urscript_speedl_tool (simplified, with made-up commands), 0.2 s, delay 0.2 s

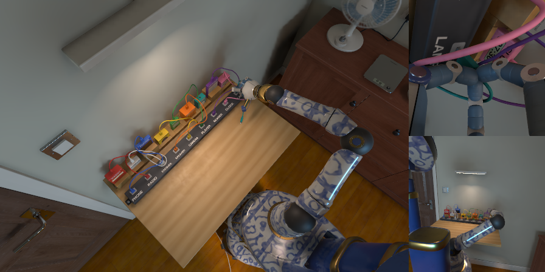R 163 982 664, -47 67 58, -44 -75 50, 0, tips 0 -7 131, 8 3 133, -8 3 134. Base. Camera 1052, 0 92 39, 100 0 0

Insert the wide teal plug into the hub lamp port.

speedl(in_tool([0.002, -0.002, 0.000, -0.01, 0.03, 0.03]), a=5)
rq_move(220)
set_thumb([0.000, 0.000, 0.000])
set_index([0.000, 0.000, 0.000])
set_middle([0.000, 0.000, 0.000])
set_base([0.000, 0.000, 0.00])
